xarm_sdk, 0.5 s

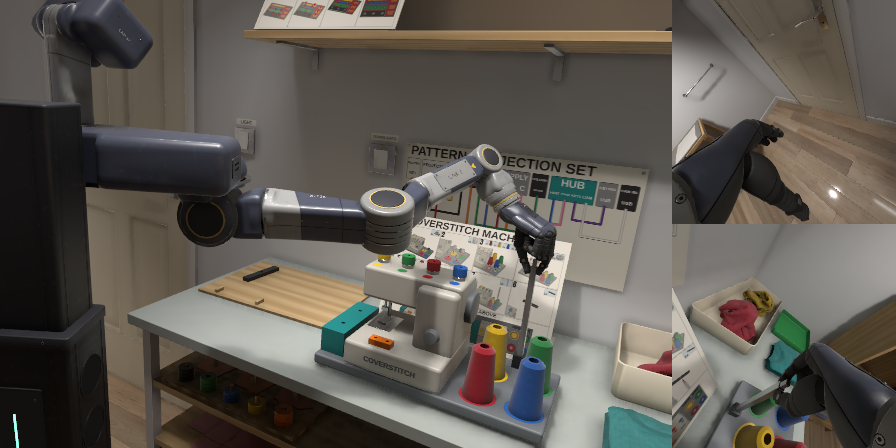R 206 -835 254, -7 -8 -99, -53 -84 10, 0, tips 15 36 124, 16 57 125, 7 45 63, -10 43 56, -22 42 51. L 488 269 251, 0 0 -100, -86 -50 0, 96, tips 15 12 123, 21 -106 124, 4 -106 125, -13 -107 122, -28 -104 102. Base. Camera -779 -423 579, 97 0 -25, 1 -100 6
right.set_servo_cartesian([206.2, -835.0, 254.2, 174.3, 0.8, -32.4])
right.set_gripper_position(0)
right.move_thumb(15.2, 36.2, 124.2)
right.move_index(15.9, 57.4, 125.1)
right.move_middle(6.5, 45.0, 63.0)
right.move_ring(-10.3, 43.3, 56.3)
right.move_little(-22.2, 41.6, 51.0)
left.set_servo_cartesian([488.2, 269.4, 251.5, -180.0, 0.0, -59.9])
left.set_gripper_position(850)
left.move_thumb(15.1, 12.0, 123.1)
left.move_index(21.1, -105.7, 124.2)
left.move_middle(4.0, -106.2, 125.3)
left.move_ring(-12.6, -106.9, 121.5)
left.move_little(-28.2, -104.4, 102.2)
base.move(0.0, 0.0, 0.0)

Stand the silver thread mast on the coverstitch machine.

right.set_servo_cartesian([206.4, -834.6, 248.5, 174.2, 0.9, -32.4])
right.set_gripper_position(45)
right.move_thumb(15.2, 31.8, 124.4)
right.move_index(15.8, 61.1, 125.4)
right.move_middle(6.4, 45.0, 63.5)
right.move_ring(-10.4, 43.5, 56.2)
right.move_little(-21.5, 41.6, 51.7)
left.set_servo_cartesian([488.1, 269.3, 251.6, -180.0, 0.0, -59.9])
base.move(-0.2, 0.1, 0.0)
